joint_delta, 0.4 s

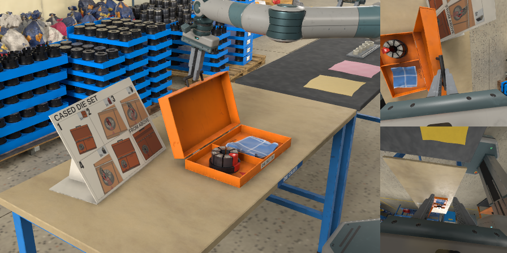R joints 84 81 -74 114 -52 75 -58, 470 -334 1159, 1 66 -75, -100 2 0, 60. L joints 95 59 -95 78 -91 79 -71, 705 510 1070, 20 0 -98, 98 0 20, 11. Torso joints 785. Base. Camera -256 1838 1589, 54 -74 -40, -81 -59 0

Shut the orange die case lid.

R500502500503500500501500 L516552505587495519533489 B500500500
